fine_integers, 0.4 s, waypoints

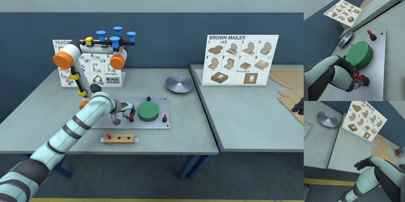R 337 -348 327, -28 19 -94, 78 -53 -34, 81, tips 13 -10 103, 18 89 104, 3 90 105. L 558 111 41, 4 -5 -100, -76 65 -6, 12, tips 13 -27 104, 18 -53 105, 3 -51 105. Base. Head 0 36. Camera 172 -1 554, 69 0 -72, 0 -100 0
33718,-34790,32678,-25034,-13162,2327,8060,1265,-1038,10329,1782,8901,10427,340,8965,10527,55775,11136,4063,-13076,28403,-898,1211,1340,-2693,10442,1781,-5265,10536,312,-5063,10514,0,0,0,7,6283

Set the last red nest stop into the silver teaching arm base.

33689,-34817,32676,-25041,-13165,2317,8060,1258,-1031,10331,1784,8896,10429,337,8960,10529,55087,11690,7372,-13063,28408,-902,2480,1238,-2062,10444,1781,-5846,10535,314,-5873,10515,-5,-13,-1,8,6281
